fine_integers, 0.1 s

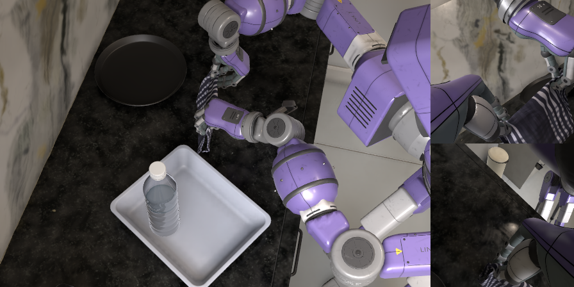R 297 -518 140, 35 -31 -88, -77 44 -46, 0, tips 14 37 125, 23 50 125, 4 50 125, -13 47 122. L 390 -410 139, 18 -44 -88, -51 72 -46, 0, tips 15 -37 125, 21 -51 126, 4 -51 125, -13 -47 121. Camera 793 238 1259, -29 -45 -85, -85 52 2
29746,-51766,13976,-14299,25244,-6848,0,1378,3691,12493,2269,4958,12538,389,4984,12528,-1287,4710,12185,39050,-41037,13891,-8685,28704,-7507,0,1496,-3738,12474,2131,-5140,12597,373,-5134,12513,-1284,-4671,12117

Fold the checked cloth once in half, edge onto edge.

27747,-50063,12161,-14371,25359,-6604,0,1607,5348,11937,2057,4032,12156,463,4621,12335,-1284,4691,12178,37151,-39269,12071,-8851,28777,-7122,0,1683,-5303,11907,2014,-4184,12267,422,-4778,12351,-1281,-4655,12109
